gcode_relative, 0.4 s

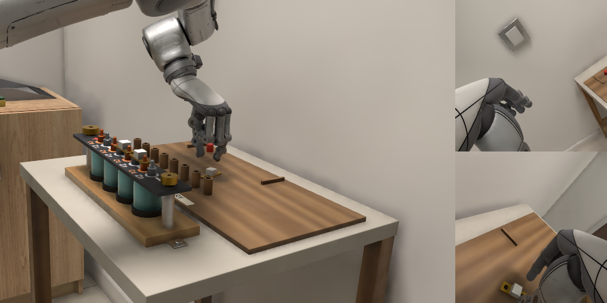R 662 -81 59, 0 -4 -100, 25 -97 4, 12, tips 15 30 135, 17 71 135, 6 47 80, -11 43 71. L 540 342 305, 0 0 -100, -100 0 0, 104, tips 9 10 133, 25 -112 135, 6 -113 135, -11 -113 131. Base. Camera 111 -868 343, 58 76 -28, 81 -59 7

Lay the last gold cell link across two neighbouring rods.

T1 G91 G1 X3.6 Y-1.8 Z-11.5 A0.4 B0.0 C-0.7 S12.1
T2 G91 G1 X-0.5 Y-0.2 Z0.3
